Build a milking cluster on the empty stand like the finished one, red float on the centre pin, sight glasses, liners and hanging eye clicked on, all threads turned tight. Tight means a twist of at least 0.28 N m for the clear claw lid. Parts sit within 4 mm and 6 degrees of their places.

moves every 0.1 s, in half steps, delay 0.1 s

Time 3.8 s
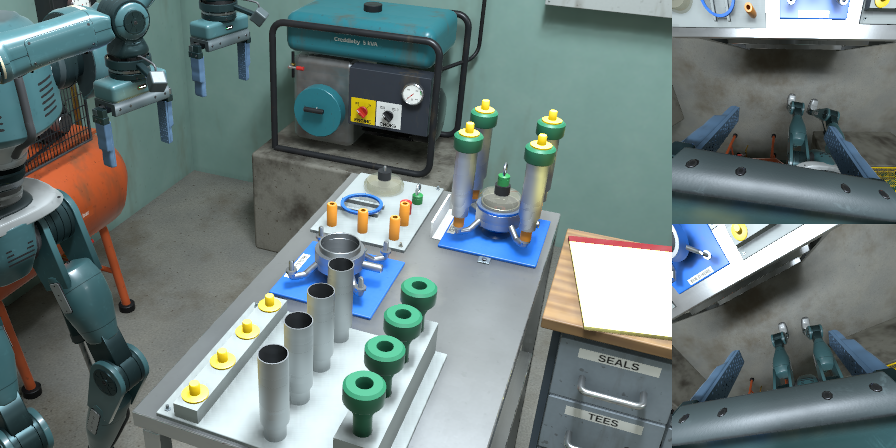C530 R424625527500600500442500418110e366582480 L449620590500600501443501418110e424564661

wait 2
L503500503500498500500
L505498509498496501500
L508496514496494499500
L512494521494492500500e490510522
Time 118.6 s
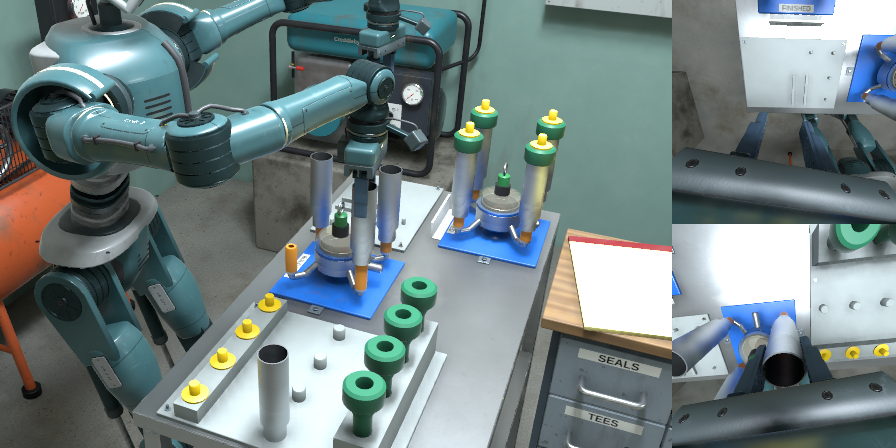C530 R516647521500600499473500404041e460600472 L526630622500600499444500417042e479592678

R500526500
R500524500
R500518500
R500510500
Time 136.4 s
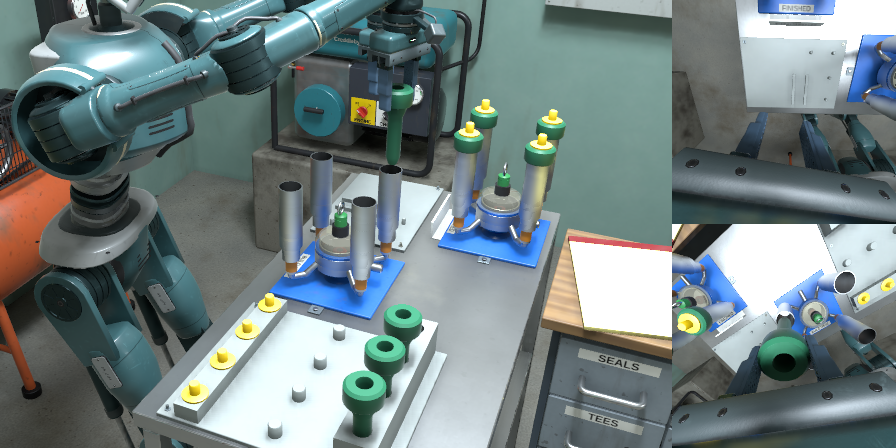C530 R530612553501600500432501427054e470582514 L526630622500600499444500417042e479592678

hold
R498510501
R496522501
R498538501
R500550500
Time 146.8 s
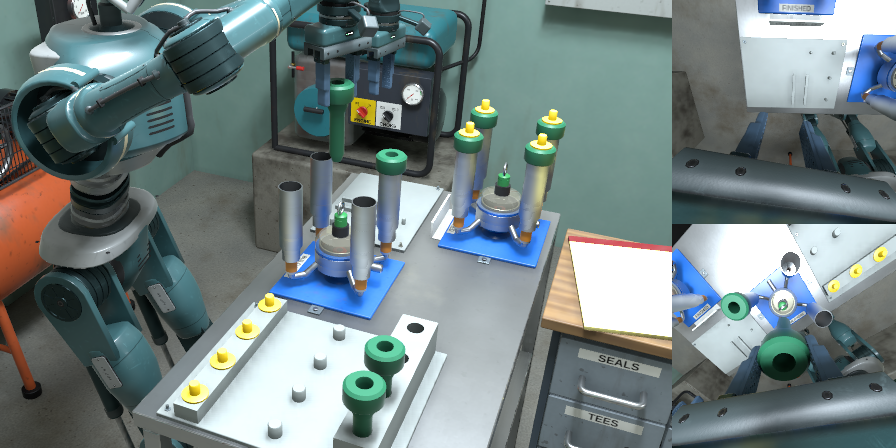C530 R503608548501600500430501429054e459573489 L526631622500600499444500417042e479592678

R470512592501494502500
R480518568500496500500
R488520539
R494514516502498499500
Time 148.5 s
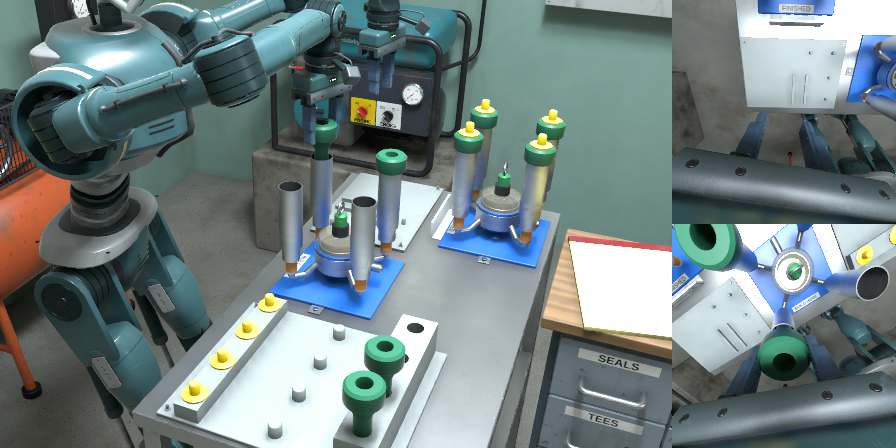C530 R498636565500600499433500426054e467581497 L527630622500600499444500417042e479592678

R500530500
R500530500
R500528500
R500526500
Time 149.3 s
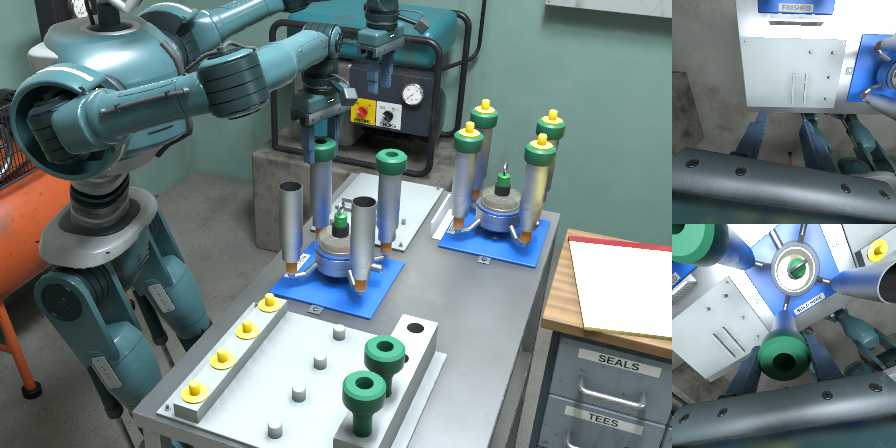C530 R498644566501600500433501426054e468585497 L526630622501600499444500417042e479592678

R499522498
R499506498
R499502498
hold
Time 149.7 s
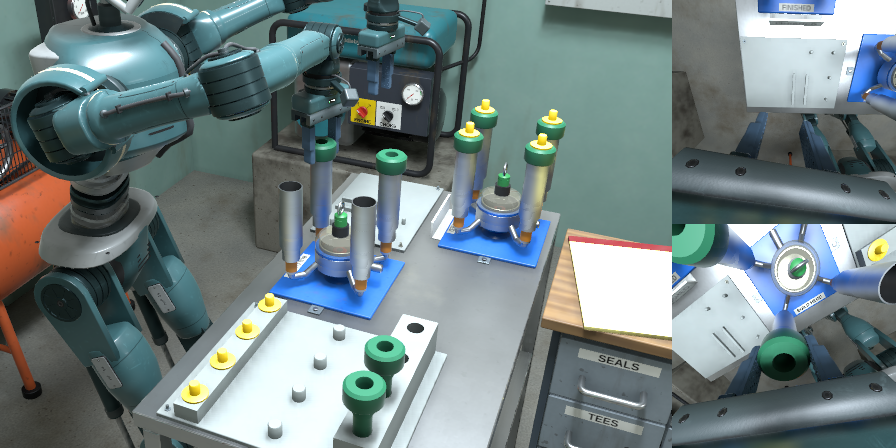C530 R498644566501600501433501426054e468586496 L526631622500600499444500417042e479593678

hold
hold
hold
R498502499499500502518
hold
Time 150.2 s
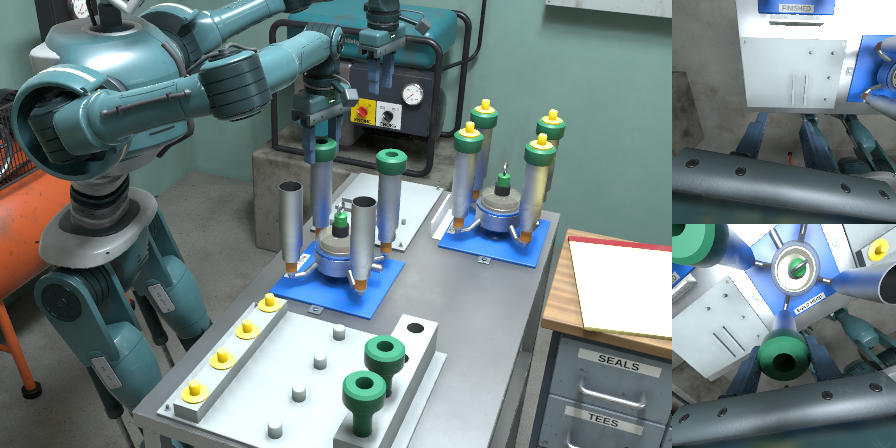C530 R498644566501600501433501426054e468586496 L526630622500600499444500417042e479593678

hold
hold
R501496502
R500484500
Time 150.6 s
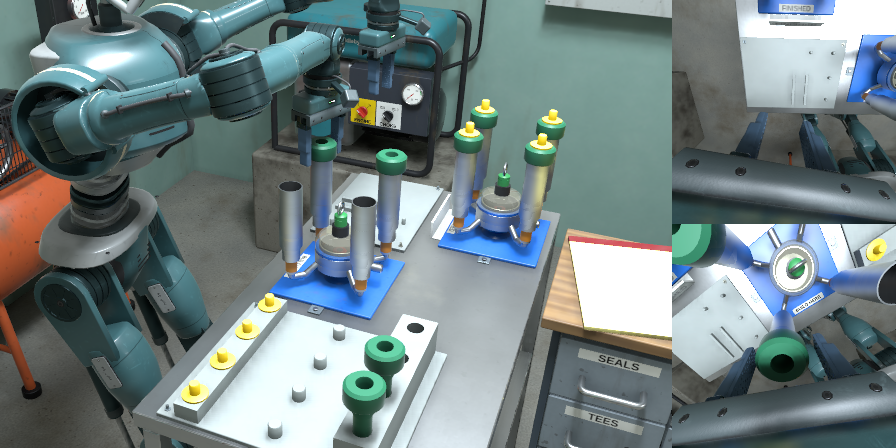C530 R498644565500600500433500426072e468586496 L526630622500600499444500417042e479593678

R502468499
R501450498
R502442493
R508454469499502498500
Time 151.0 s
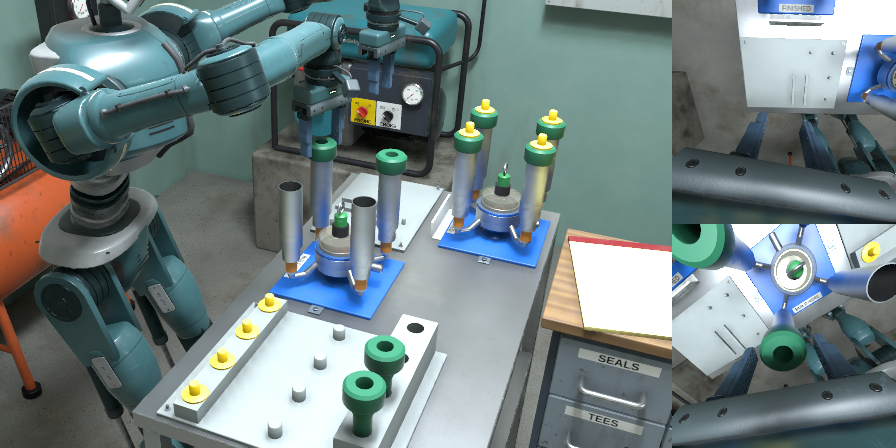C530 R498638565500600500433500426072e467583497 L526630622500600499444500417042e479593678

R514474440e479488458
R517492414500504500500e474498439
R519502401501506502500
R522510396500506500500
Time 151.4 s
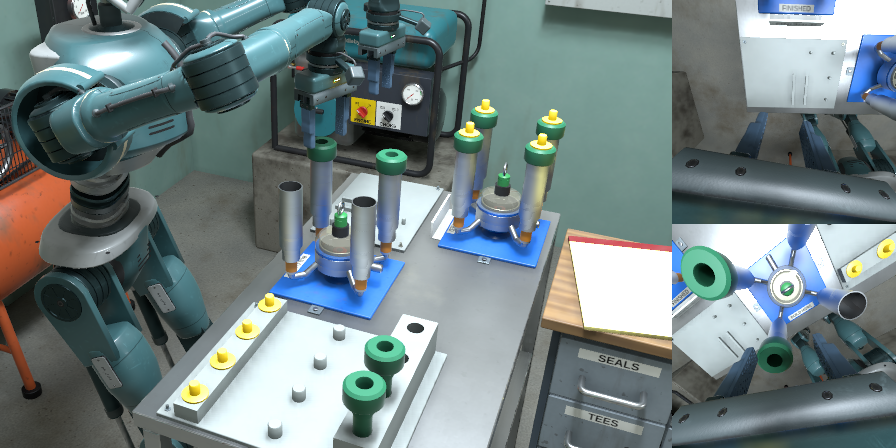C530 R500631554500600500432500427072e463581489 L526630622500600499444500417042e479592678

R523514393498506501500
R521516394498506501500
R521518394500506500500
R522520396500506500500e464516448
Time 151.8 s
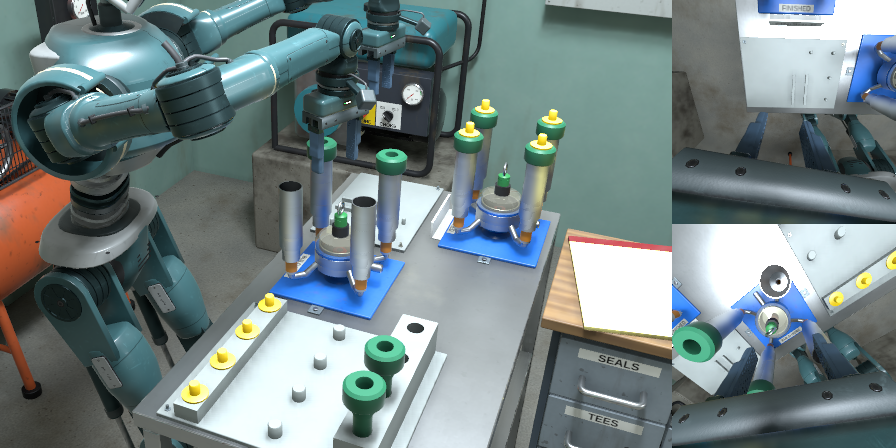C530 R505634533500600500429500430072e457585475 L526630622500600499444500417042e479593678

R522520396498506501500
R522520396498506499500
R520522396500506500500
R522524396500506500500
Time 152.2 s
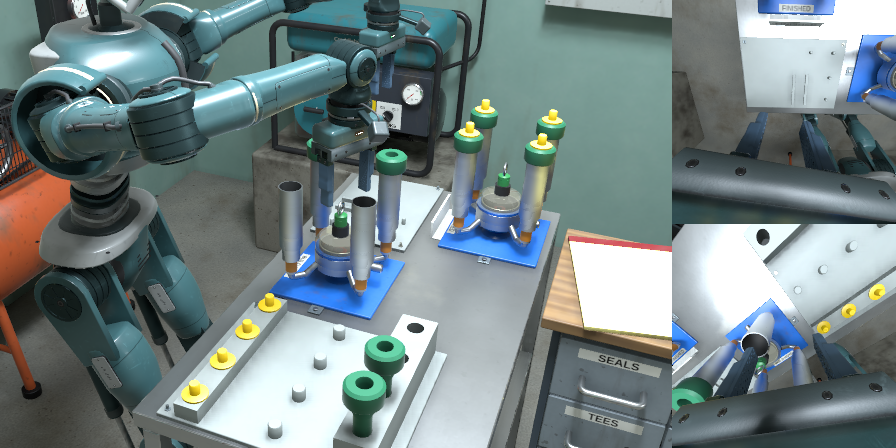C530 R509638511500600500426500433072e450589465 L526630622500600499444500417042e479592678

R522522396500506500500
R522524398498506499500
R520524398498506499500
R520526398500506500500e486510487
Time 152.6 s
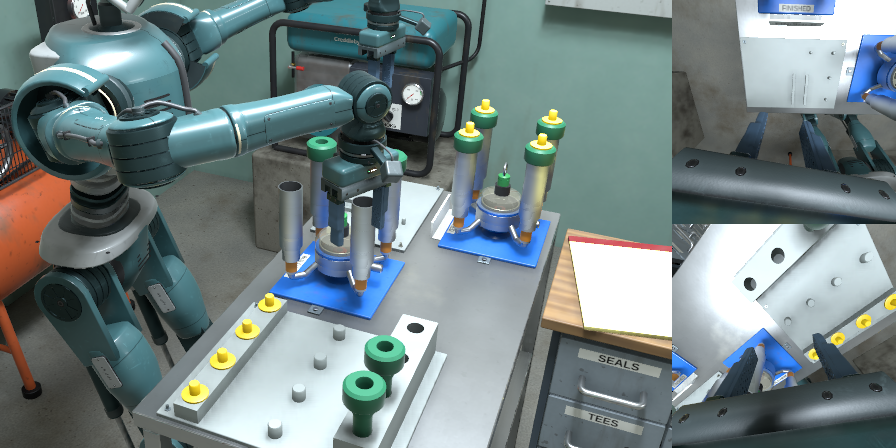C530 R513642489500600500423500436072e445594459 L526631622500600499444500417042e479592678

R520528398500506500500e493512492
R522528398499506498500
R522530398498506499500
R521532400498506501500
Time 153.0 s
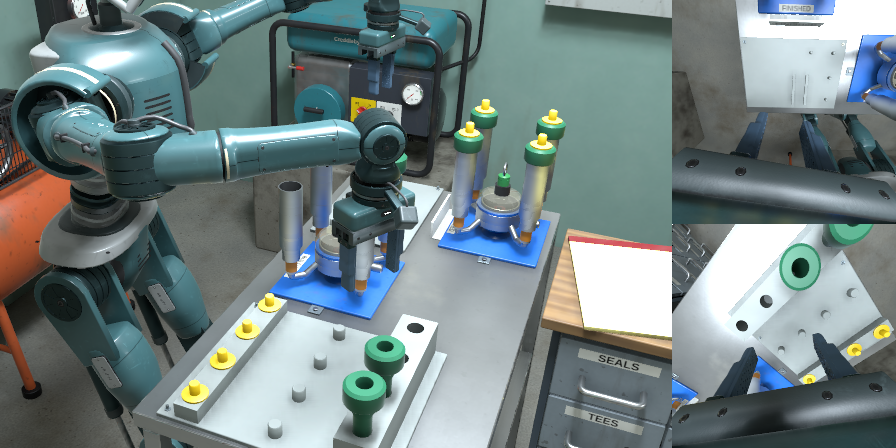C530 R517648468500600500420500440072e443597457 L526630622500600499444500417042e479592678

R520532411
R514528433500504500500
R509522460
R505512482
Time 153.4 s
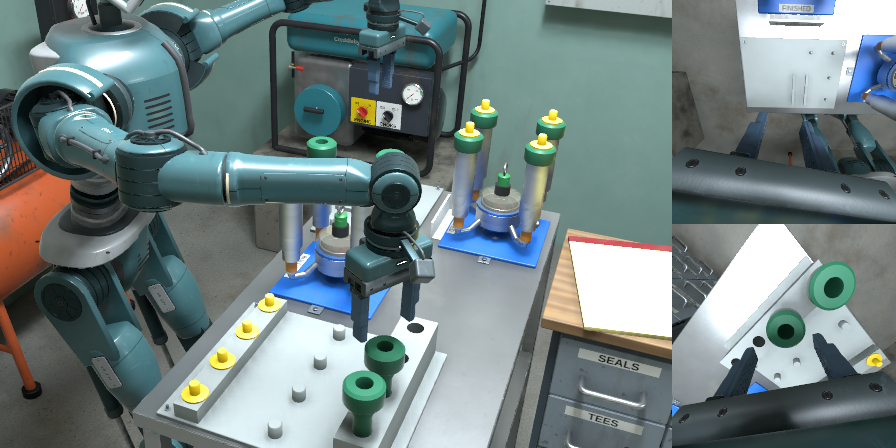C530 R521655449499600500418500442072e447602458 L526631622500600499444500417042e479592678

hold
R501500502
hold
hold
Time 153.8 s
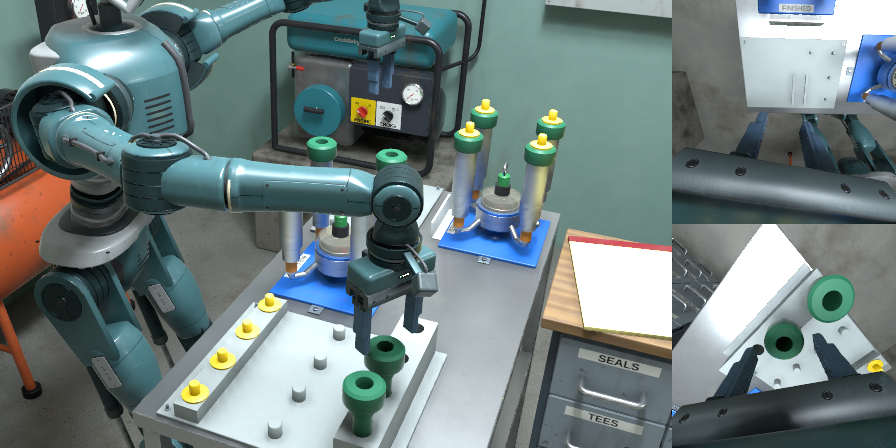C530 R521656447500600500418500443072e447603459 L526631622500600499444500417042e479592678

R500510500499500498500
R500524500
R498538501
R498546501
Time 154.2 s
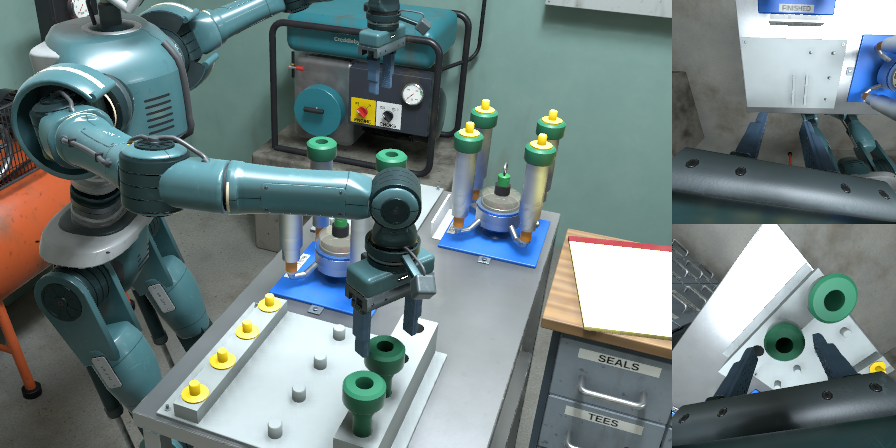C530 R521658447501600500418500443072e447603458 L526630622500600499444500417042e479592678

R500542500
R501530502
R501516502
hold
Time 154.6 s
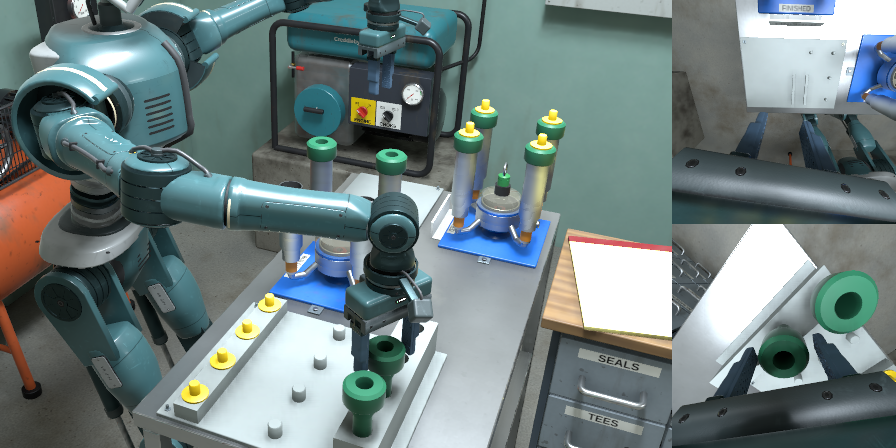C530 R521666447501600500418500443072e447607458 L526630622500600499444500417042e479592678

hold
hold
R500500500500500500460
R500500500500500500460
R500500500500500500460
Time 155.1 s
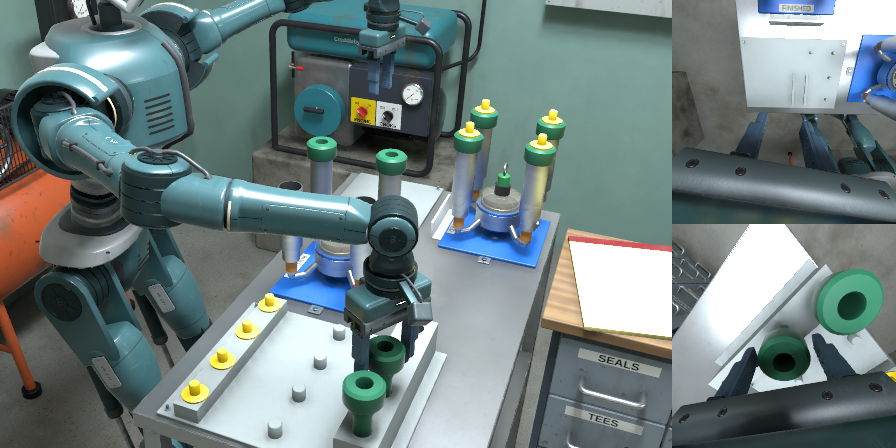C530 R521667447501600500418500443066e447607458 L526630622500600499444500417042e479592678

R500500500500500500460
R500500500500500500460
R500500500500500500490
R500490500500500500490
R500476500500500500490
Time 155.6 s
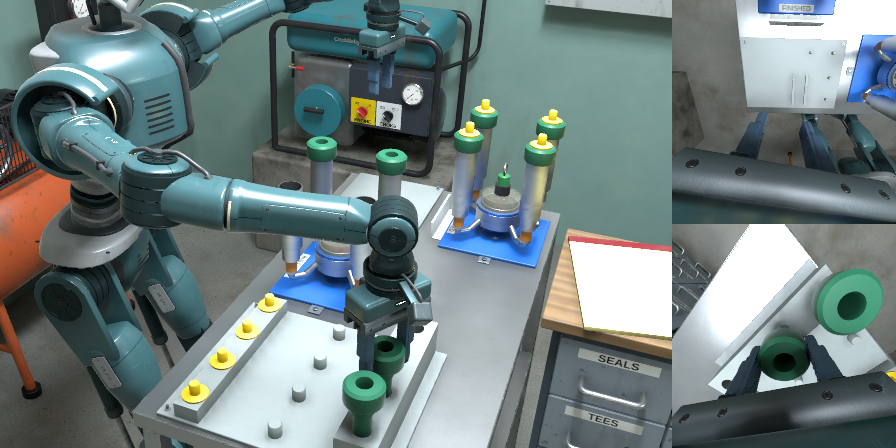C530 R521667447501600500418500443054e447607458 L526630622500600499444500417042e479592678

R500448500
R500420500
R502398501
R501392504
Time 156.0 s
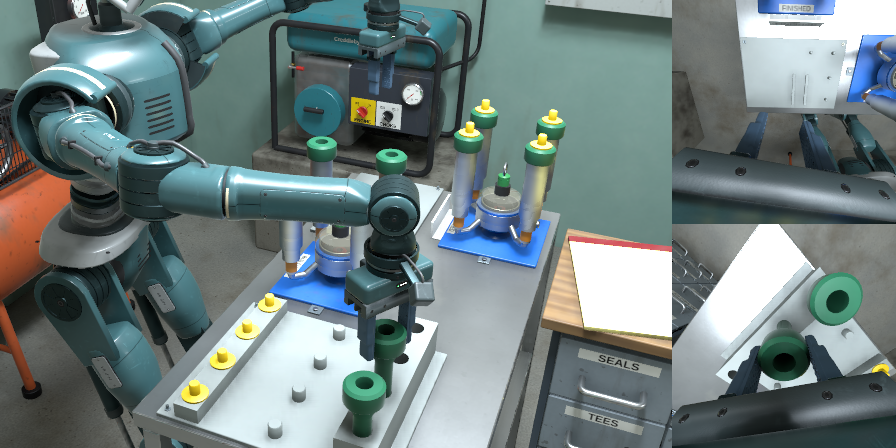C530 R521657447501600500418500443054e446603458 L526631622500600499444500417042e479592678

R500392515
R497398534500498500500e501448516
R496410557498494501500
R495424576498494501500
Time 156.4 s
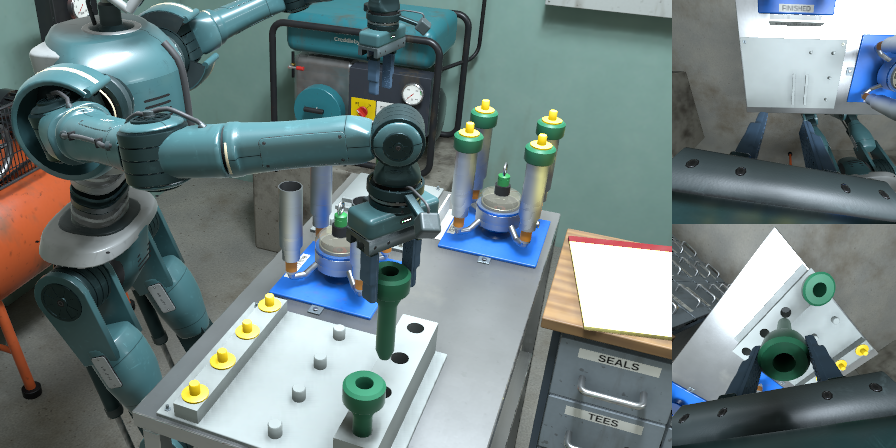C530 R521635450501600500418501442054e447594461 L526631622500600499444500417042e479592678

R495438589500492500500
R492448596502492501500
R492456600502492501500
R493462604500492500500
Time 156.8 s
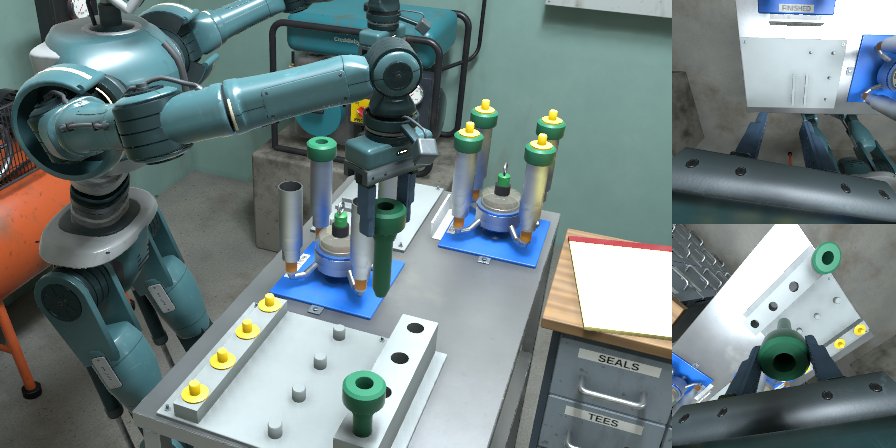C530 R520622468501600499421500438054e447587464 L526630622500600499444500417042e479592678

R494468608500492500500
R494474608500492500500
R494478608500490500500e518478532
R492482609500490500500e519476536
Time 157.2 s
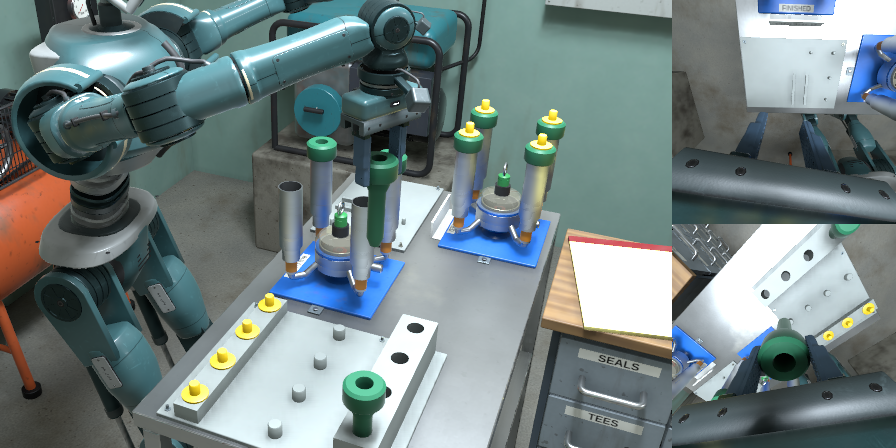C530 R519615490501600499425500434054e450583469 L526630622500600499444500417042e479592678

R491486607502492499500
R493488606502492499500
R495494589500492500500
R496500564
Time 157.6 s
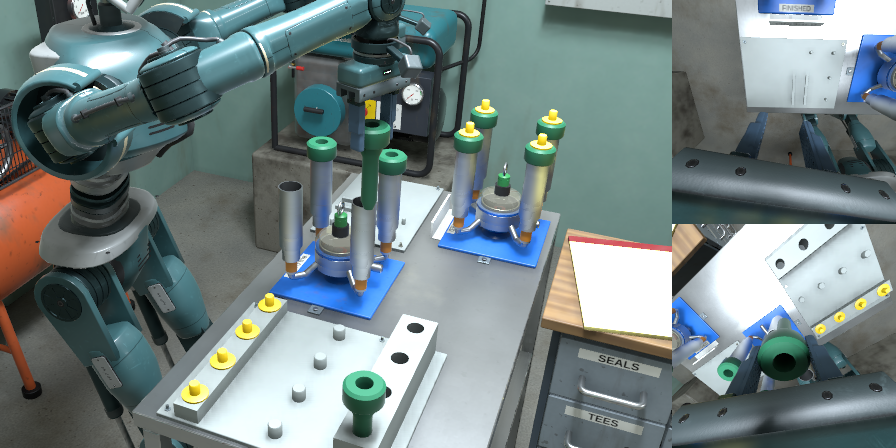C530 R517612509501600499429500430054e454578476 L526630622500600499444500417042e479592678

R497502534
R499502511502498501500
hold
R499500498
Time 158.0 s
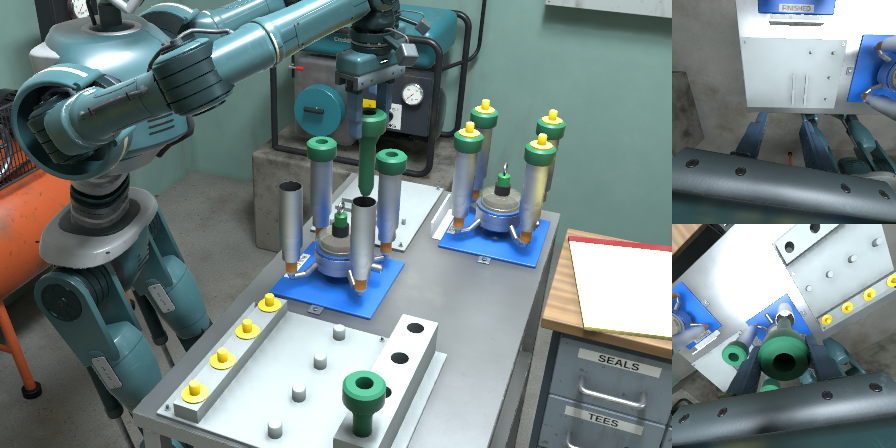C530 R517612521501600499431500427054e457578480 L526631622500600499444500417042e479592678

hold
R500504500
R499514498499500498500
R497528497
R497542497
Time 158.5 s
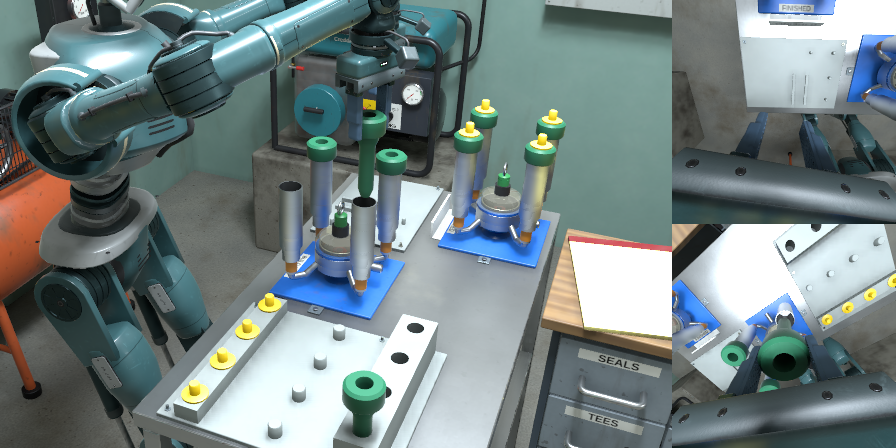C530 R517613521501600500432500427054e457578480 L526631622500600499444500417042e479592678

R500560500
R500580500e501528481
R500586500
R498578501
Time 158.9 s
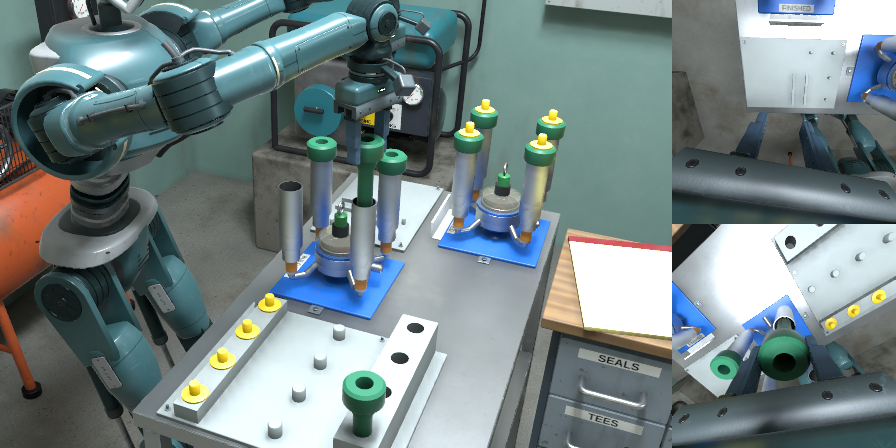C530 R516625521501600499432500427054e457583476 L526630622500600499444500417042e479592678

R500560500
R500544500
R500534500
R500530500
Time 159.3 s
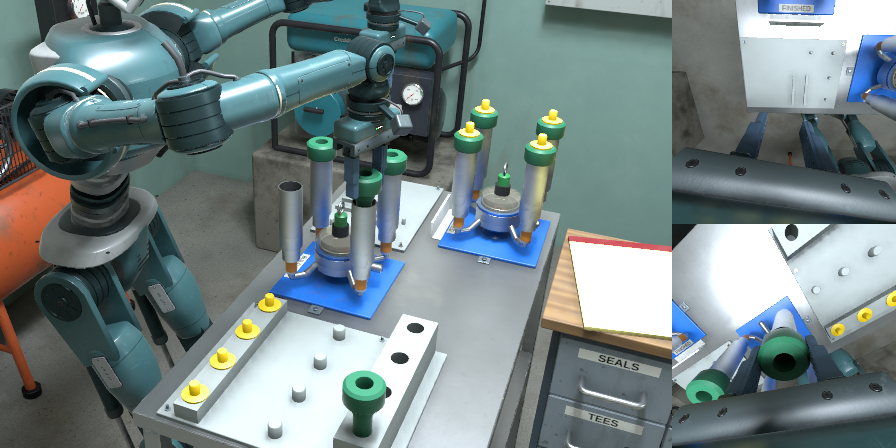C530 R516639521501600499432500427054e458589474 L526631622500600499444500417042e479592678

R500528500
R500528500
R498530499
R499538498
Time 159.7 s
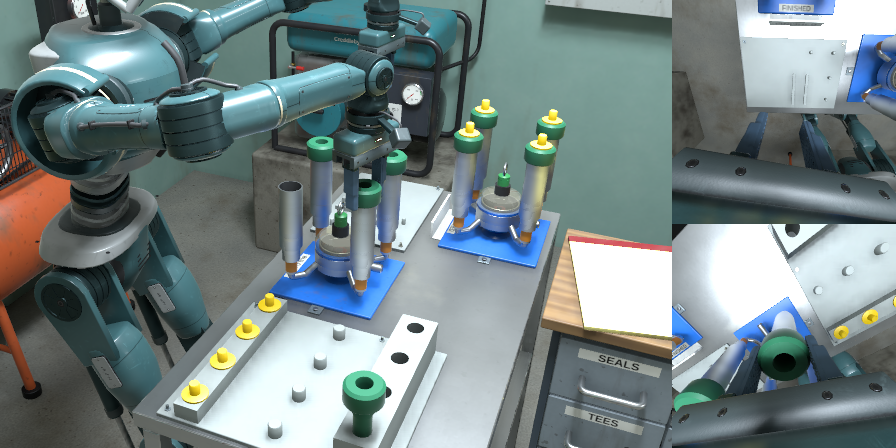C530 R516643521502600499432501427054e458591473 L526630622500600499444500417042e479592678

R499542498
hold
R501532498
R501514498
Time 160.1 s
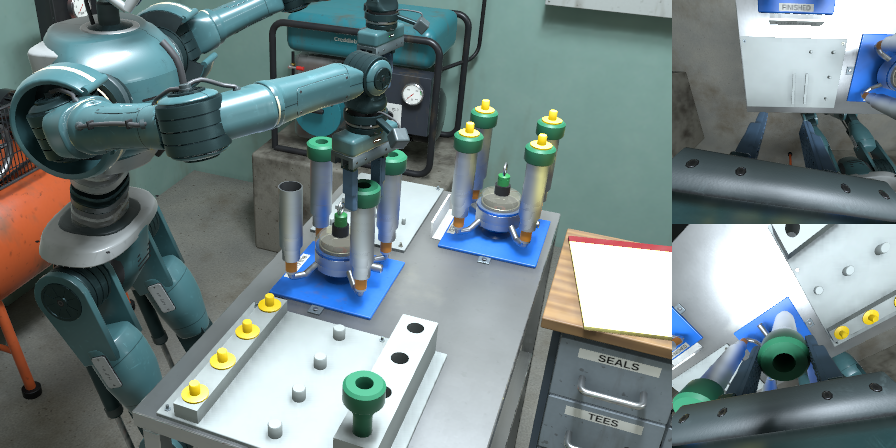C530 R516643521503600499432501427054e458591473 L526630622501600499444500417042e479592678

R501504498
R500502500
R500502500500500500500
hold
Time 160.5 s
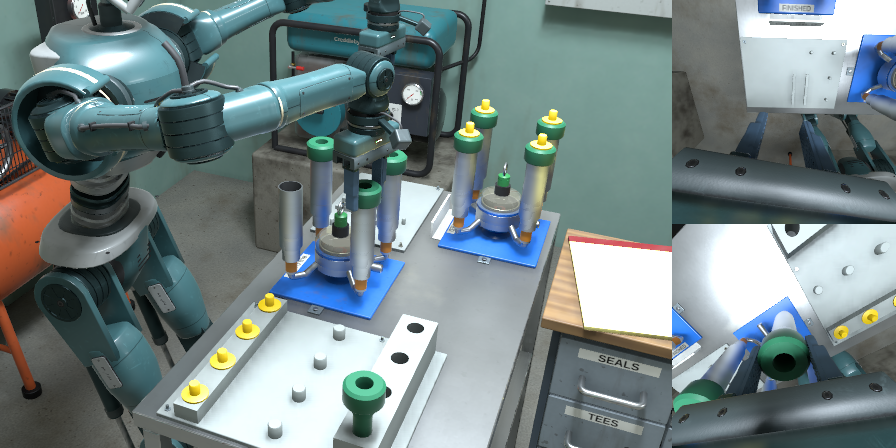C530 R516643521501600500432501427054e458591473 L527631622500600499444500417042e479593678

hold
hold
R500502500500500500518
hold
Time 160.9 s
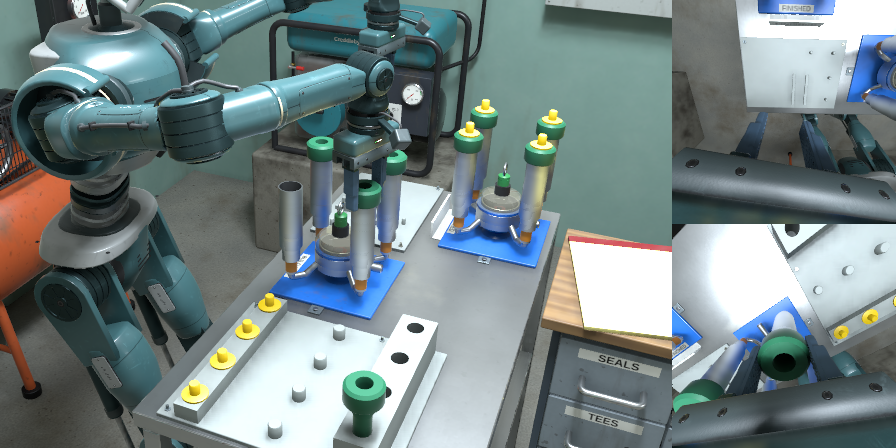C530 R516643521501600500432501427055e458591473 L526630622500600499444500417042e479592678

hold
hold
R500490500
R500474500
